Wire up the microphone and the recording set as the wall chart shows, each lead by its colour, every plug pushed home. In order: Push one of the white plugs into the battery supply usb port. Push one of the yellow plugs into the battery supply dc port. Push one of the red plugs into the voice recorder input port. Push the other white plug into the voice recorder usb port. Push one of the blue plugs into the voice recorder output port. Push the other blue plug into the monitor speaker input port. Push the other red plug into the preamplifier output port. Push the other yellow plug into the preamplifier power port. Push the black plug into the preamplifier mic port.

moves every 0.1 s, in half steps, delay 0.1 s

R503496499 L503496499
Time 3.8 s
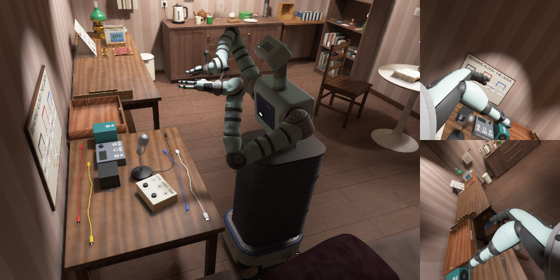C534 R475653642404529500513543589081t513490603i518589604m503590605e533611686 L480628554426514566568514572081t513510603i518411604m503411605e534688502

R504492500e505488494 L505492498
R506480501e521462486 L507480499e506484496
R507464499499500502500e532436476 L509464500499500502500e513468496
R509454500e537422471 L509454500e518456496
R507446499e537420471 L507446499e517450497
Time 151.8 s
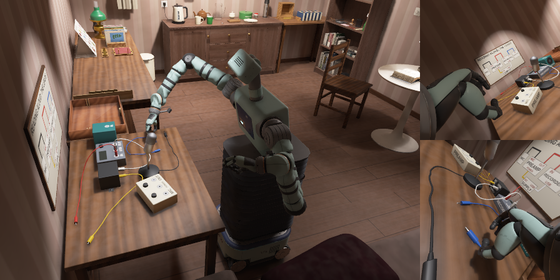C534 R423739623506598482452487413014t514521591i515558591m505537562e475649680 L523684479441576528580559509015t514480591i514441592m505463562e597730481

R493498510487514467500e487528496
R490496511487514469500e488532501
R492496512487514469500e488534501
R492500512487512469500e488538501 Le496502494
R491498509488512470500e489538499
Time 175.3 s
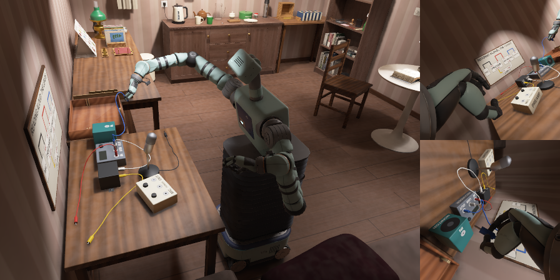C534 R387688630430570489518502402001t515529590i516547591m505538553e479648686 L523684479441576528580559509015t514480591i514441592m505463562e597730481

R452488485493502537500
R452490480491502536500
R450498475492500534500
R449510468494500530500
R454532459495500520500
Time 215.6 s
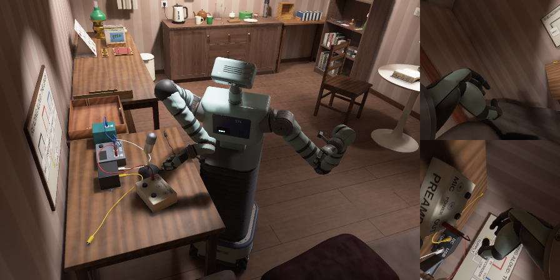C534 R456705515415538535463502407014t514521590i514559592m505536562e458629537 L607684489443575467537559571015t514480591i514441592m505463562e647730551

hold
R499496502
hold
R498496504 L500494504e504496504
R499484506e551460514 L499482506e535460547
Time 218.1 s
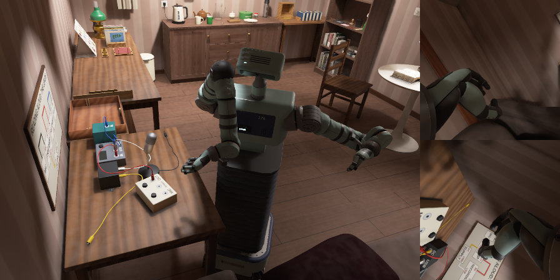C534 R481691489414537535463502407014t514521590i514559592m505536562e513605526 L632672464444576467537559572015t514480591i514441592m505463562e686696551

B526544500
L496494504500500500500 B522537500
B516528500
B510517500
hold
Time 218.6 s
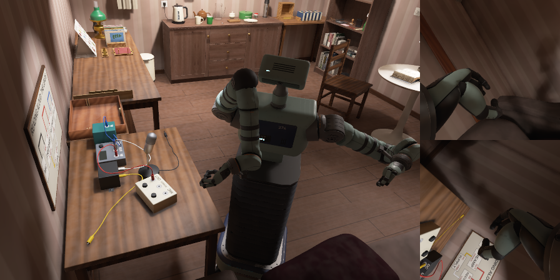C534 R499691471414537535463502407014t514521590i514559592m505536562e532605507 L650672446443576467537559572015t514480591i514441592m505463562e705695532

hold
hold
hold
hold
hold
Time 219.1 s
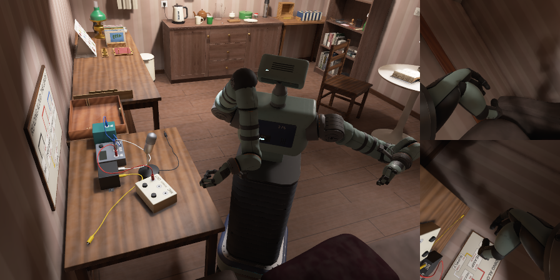C534 R498691472414537535463502407014t514521590i514559592m505536562e533605506 L649672447444576467537559572015t514480591i514441592m505463562e705695531

hold
hold
hold
hold
R491500500496502498500e483502494
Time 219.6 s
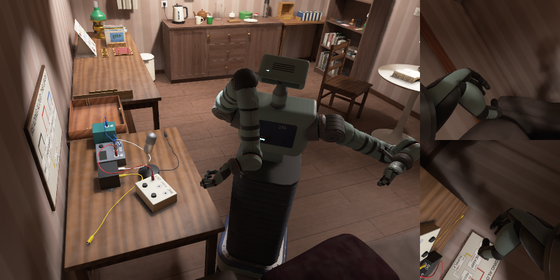C534 R498691472414537535463502407014t514521590i514559592m505536562e533605506 L649671447444576467537559572015t514480591i514441592m505463562e705695532

R479504498489506495500e462504490
R463508497483510489500e435506487
R448510496478512487500e412508487
R439512496473516487500e403512492
R439514496471516486500e401518497
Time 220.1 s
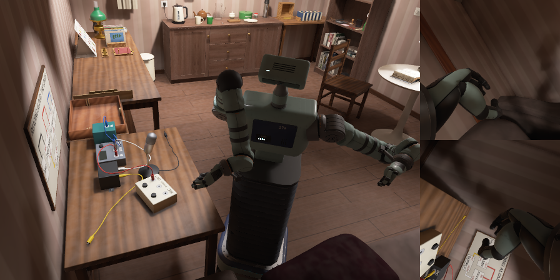C534 R487694470422551536453491412014t514521590i514559592m505536562e513607504 L649671447444576467537559571015t514480591i514441592m505463562e705695532

R439514496470516483500e403518507
R439512496470516483500e411520513
R439514496471516486500e413524517
R437514496471516486500e411530522
R437514496472516484500e406536531
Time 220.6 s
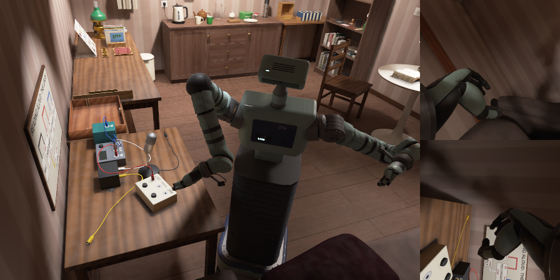C534 R471699468437572531437477426014t514521590i514559592m505536562e487613508 L649672447444576467537559572015t514480591i514441592m505463562e705696532

R437514496472516484500e405544538
R439514496471514486500e410552542
R439516496470514485500e418550548
R439516496470516485500e426554550
R438514498471516486500e434556552
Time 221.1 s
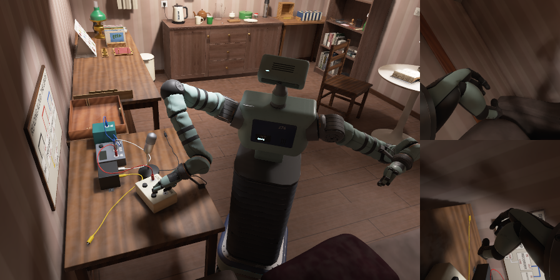C534 R456704466452586519424470442014t514521590i514559592m505536562e467623518 L649672447444576467537559572015t514480591i514441592m505463562e705696532

R438514498471516486500e444556550
R439516496470516483500e453552548
R439516496470516483500e464542545
R439516496470514485500
R441516497471514486500
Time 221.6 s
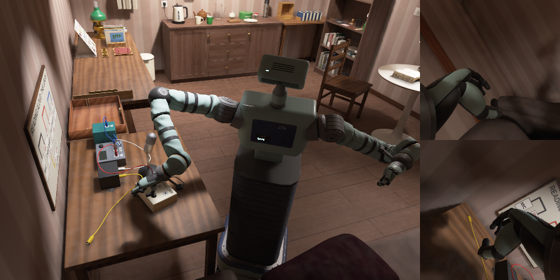C534 R439709464468595501411470465014t514521590i514559592m505536562e453637532 L649672447444576467537559572015t514480591i514441592m505463562e705696532

R442516496471516486500
R442516496470516485500
R441516497470516483500
R443516498470516483500
R444516496470516485500
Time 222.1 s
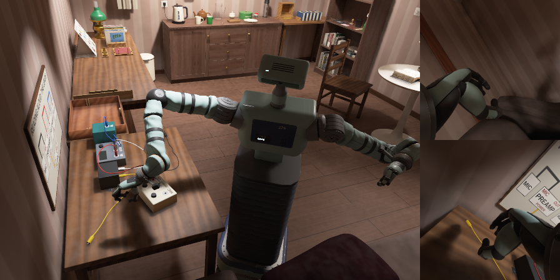C534 R423715462481596479403478487014t514521590i514559592m505536562e449642539 L649671447444576467537559572015t514480591i514441592m505463562e705696532

R442518496471514486500
R442520496471514486500
R447524494473514487500e498516490
R451532491476514486500e502516479
R455540487478512487500e500528473
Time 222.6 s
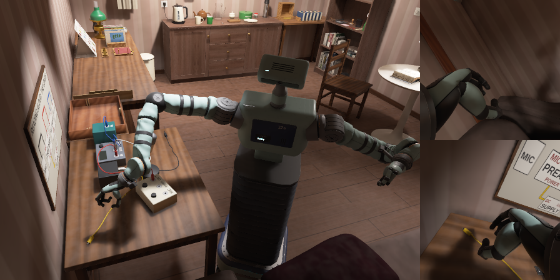C534 R407721459489589456401491506014t514521590i514559592m505536562e447646541 L649671447444576467537559572015t514480591i514441592m505463562e705695532

R458544486479512489500
R460546487480510490500
R464542487484508492500
R473532491487508494500
R485518495490504497500
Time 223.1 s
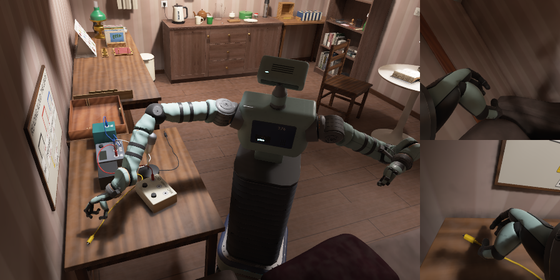C534 R395734455493581442402504517014t514521590i514559592m505536562e448658532 L649671447444576467537559572015t514480591i514441592m505463562e705696531

R495508497494502499500
hold
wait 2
R502496501
hold
hold
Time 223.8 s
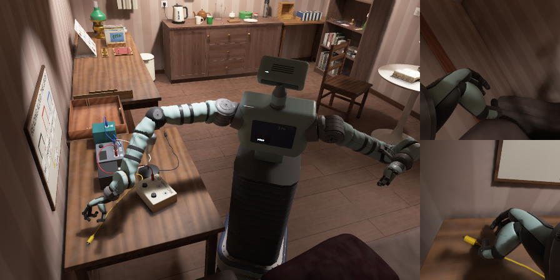C534 R394736454493579440402504518014t514521590i514559592m505536562e448659532 L649671447444576467537559572015t514480591i514441592m505463562e705696531

hold
hold
hold
R504496502
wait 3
R500508491500502500500
R498518481
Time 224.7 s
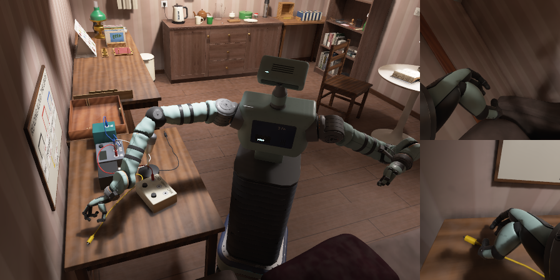C534 R394736454492579440402504518014t514521590i514559592m505536562e448659532 L649671447444576467537559572015t514480591i514441592m505463562e705696531

R495532470500506500500
R495542462499508502500
R496542467
R499536479t500502500i500497500
R501526489497502501500t500505500i500495500
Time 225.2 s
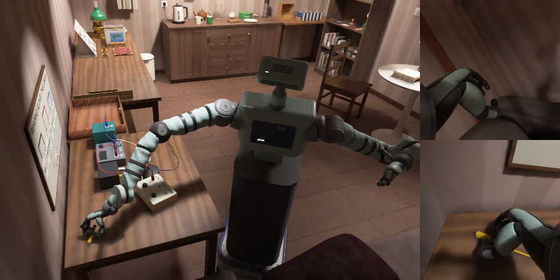C534 R393747445490579440403504522014t514521590i514558592m505536562e454673519 L649672446444576467537559572015t514480591i514441592m505463562e705696531

R500516496i500495500
R500506500t501503500i501495500
R502500501500500500500t501502500i501495500
Ri501495500
Rt500502500i500495500
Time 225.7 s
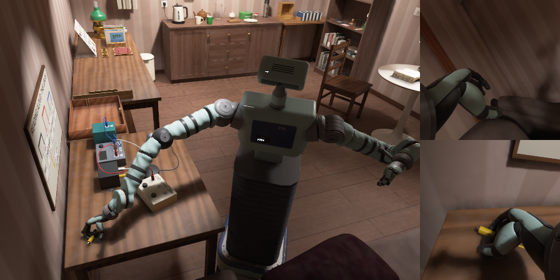C534 R393750444489579440403504523006t515526590i515551592m505536561e455676518 L649671447444576467537559572015t514480591i514441592m505463562e705696531

Rt500502500i500500499
Rt500499500i500499499
Rt500506497i501492496m500501500
Rt501514492i503485491m500500498
Rt502519488i504481487m500500497
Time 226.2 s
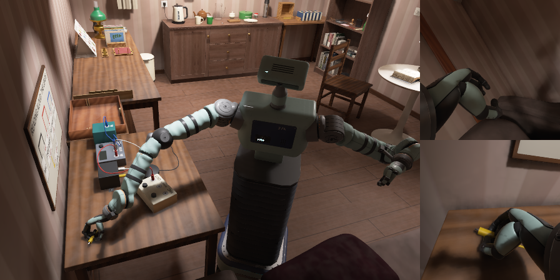C534 R393750444489579440403504523003t515527590i515548591m505536561e455676517 L649671447444576467537559572015t514480591i514441592m505463562e705696531

Rt502517490i503484489
Rt502514493i503487492m500500497
R501494503t501509496i502490496
R502486505502500501500i502491496m500500497
R503476508504500500500
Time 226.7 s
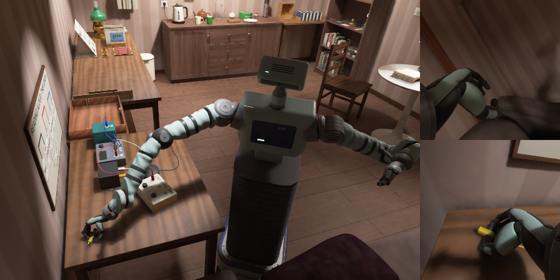C534 R393749444489579440403504523002t515527590i520547592m505536556e455675518 L649671447444576467537559572015t514480591i514441592m505463562e705696531

R508462511507498499500i497491495m500500498
R513448515512498499500
R518440522519498498500t502510494i499490494m500501498
R523440530526496497500t502513493i502489493
R529444537533494496500t502515492i503487492e496440518
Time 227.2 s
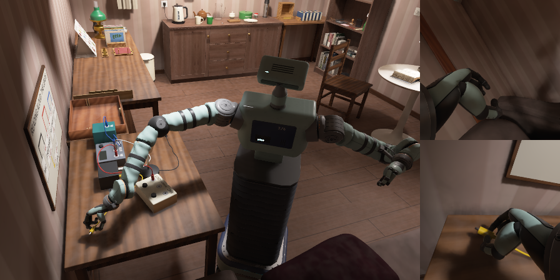C534 R396738448490586450402502522002t515527590i515547591m505537554e452665522 L649671447444576467537559572015t514480591i514441592m505463562e705696531

R533448541538494496500t502516491i503485491
R538452546538494496500t503518489i504484489
R540458549538494496500t503520488i504482488
R543460553538496496500
R546464556539496497500
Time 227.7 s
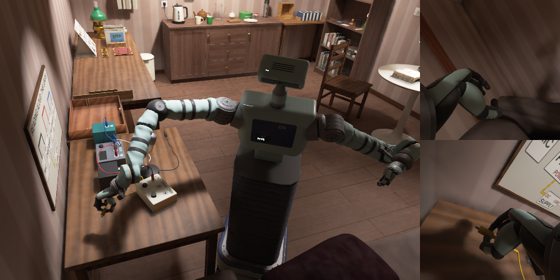C534 R406726461494598481401497516002t516528590i515547591m505537553e450650529 L649672447444576467537559572015t514480591i514441592m505463562e705695532

R551470559539494497500i504482487
R553474560538494496500
R552478562538496496500
R552482562539496497500
R553486560539496497500
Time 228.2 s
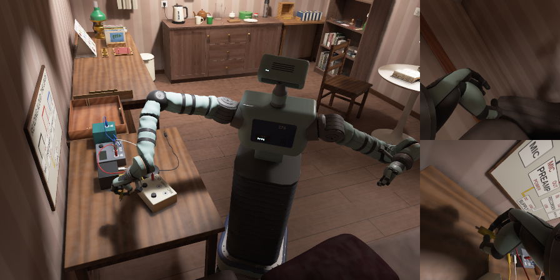C534 R419719479496599515401495510002t516528590i516547592m505537553e449642536 L649671447444576467537559572015t514480591i514441592m505463562e705695532

R553490560538496496500
R553494560538496495500
R552496557540496496500
R549500554539494497500
R546504550539494497500
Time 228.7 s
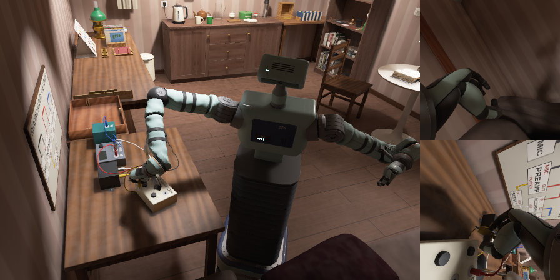C534 R435717497496586551400495502002t516528590i516547592m505537553e451638536 L649671447444576467537559572015t514480591i514441592m505463562e705695532

R542506546539496497500
R540510540538496496500
R536514536538496496500
R531516531537496498500e518514451
R528522525535496497500e520520447
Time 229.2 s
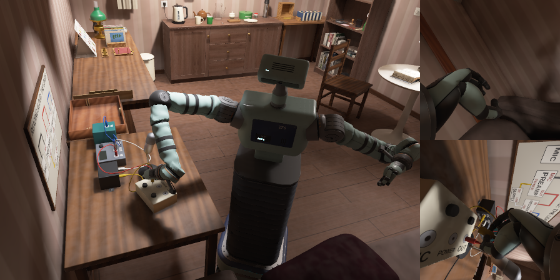C534 R445720507495565575400497496002t516528590i516547592m505537553e454638528 L649671447444576467537559572015t514480591i514441592m505463562e705695532

R523526521532496498500t501516490i503485490m500501499e519526445
R515522514525498499500t500512493i502489493e515526461
R509516509514498498500t501514492i503487492e512520472
R504508506507498499500t500513492i502488492e504512488
Rt500509495i501492495e503504495
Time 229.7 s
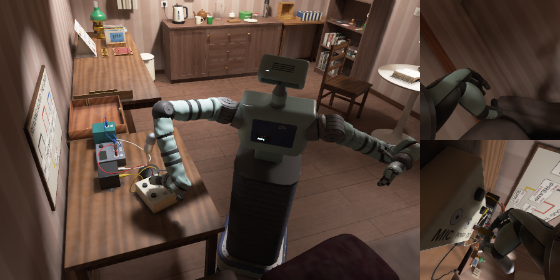C534 R449725512493546589400500492002t515528590i515547592m505538552e458645516 L649672447444576467537559572015t514480591i514441592m505463562e705696531

hold
hold
hold
hold
hold
hold
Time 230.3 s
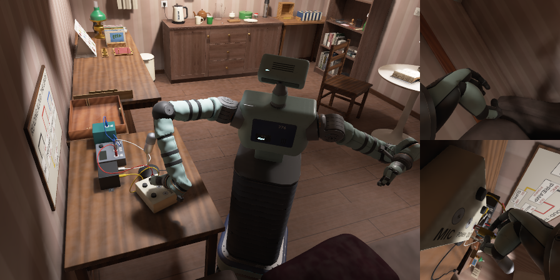C534 R449725512493546589400500492003t515527590i515547591m505538552e458644516 L649672447444576467537559572015t514480591i514441592m505463562e705695532

hold
R498502504501500503500
R498508504502500505500
R496510503502500505500
R496508503502500505500
R498504504
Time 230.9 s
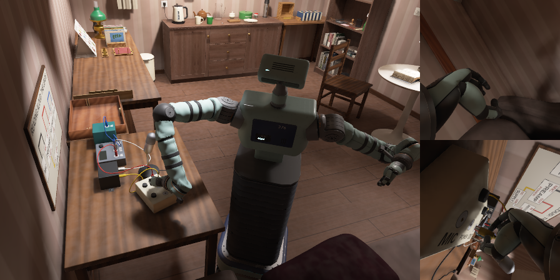C534 R449727512491544589400496492003t515527590i515547591m505538552e460647513 L649672446444576467537559572015t514480591i514441592m505463562e705695532

R499500502
hold
hold
hold
R499502502
R500504500
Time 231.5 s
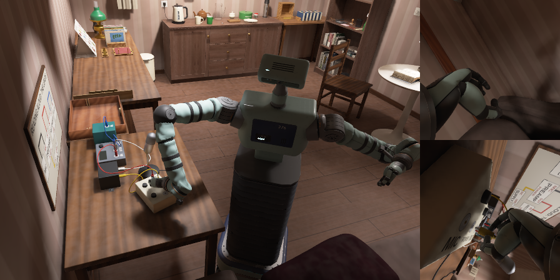C534 R449728512491544589400495492003t515527590i515547591m505538552e460647513 L649672447444576467537559572015t514480591i514441592m505463562e705695532

R500504500
R501506503
R501506503
R499506502
Rt502511495i502490495
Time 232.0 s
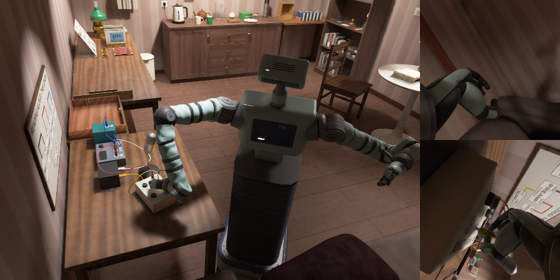C534 R449730512491544589400495492003t514527590i515547591m505538552e460648512 L649672447444576467537559572015t514480591i514441592m505463562e705695532

R498502504t503513493i503488493
Rt503515492i503486492
Rt504517490i504484490
Rt504519489i504483489
Rt504520488i504482488
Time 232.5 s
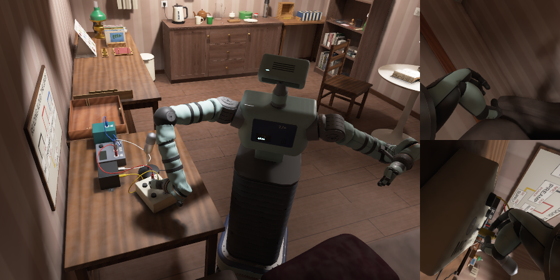C534 R449730512491544589400495492003t514528590i515547591m505538552e460649512 L649672447444576467537559572015t514480591i514441592m505463562e705695532

hold
hold
R501500503
R501502503
R501506503
R501512503
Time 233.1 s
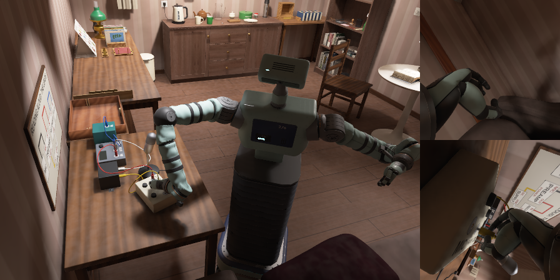C534 R449730512491544589400495492002t514528590i515548592m505538552e460649512 L649672447444576467537559572015t514480591i514441592m505463562e705695532

R501516503
R501520503
R499520502
R501518503t505518490i504481486
R501516503
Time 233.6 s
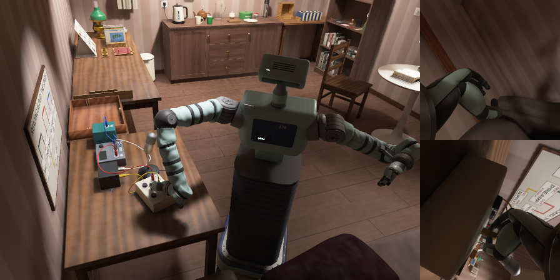C534 R449733511491544589400495492001t511529589i515548592m505538552e461651511 L650672447444576467537559572015t514480591i514441592m505463562e705695532

hold
hold
R499504502
R498496504
R498486504e493494510
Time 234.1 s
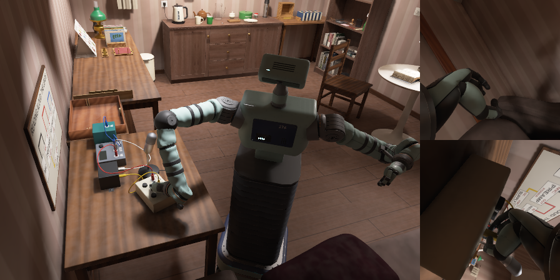C534 R449734512491545589400495492001t511529589i516548592m505538552e461652511 L649672447444576467537559572015t514480591i514441592m505463562e705695531

R498486504e494498508
Re499498502
hold
hold
hold
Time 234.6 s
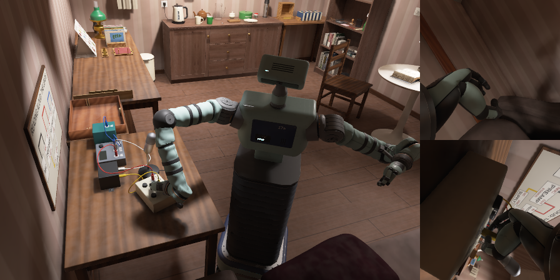C534 R449733512491544589400495492002t513528590i516547592m505538552e460651512 L649671447444576467537559572015t514480591i514441592m505463562e705695532

hold
R500496500t502515492i502486490
R500498500t501505497i501495497
Rt500499500i500501500
Rt501498500
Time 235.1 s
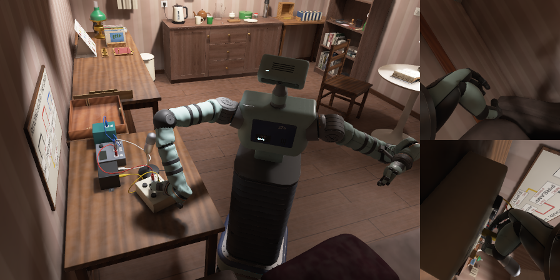C534 R449733512491544589400495492003t512528589i516548592m505538552e460651512 L649671447444576467537559572015t514480591i514441592m505463562e705695532

Rt501498500i500501499
Rt501497500i500501499
R501496494t500494501i499507499m500499502
R502492483t500491502i498511499m500499505
R504482470t500495501i498509500m500498506
R505470458t501499500i499504500m500499506
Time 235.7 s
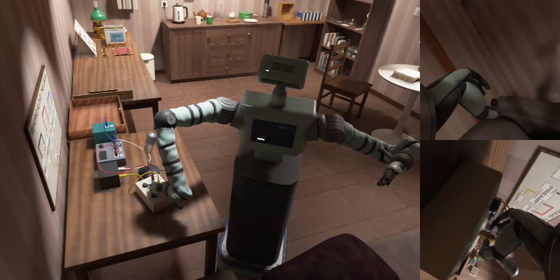C534 R449732509491544589400495492016t513519591i515557591m505537555e461651511 L649671447444576467537559572015t514480591i514441592m505463562e705695532

R508450453m500500505
R513432455500496500500m500500504
R526418466500488500500
R535412479500482500500e526434502
R543410490502480501500e525432508
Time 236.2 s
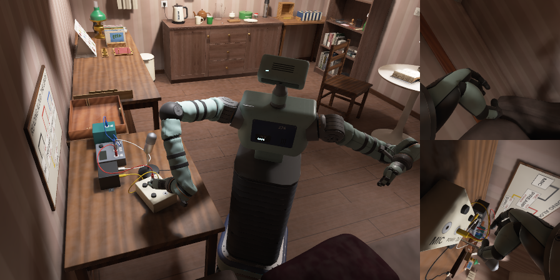C534 R454715497485545588401496486016t514520591i514559592m505536562e467640507 L649671446444576467537559572015t514480591i514441592m505463562e705695532

R549408496502476501500e530426513
R551408496500474500500e543418513
R552410499502474501500e551420514
R552408499502476501500
R550408498502476501500
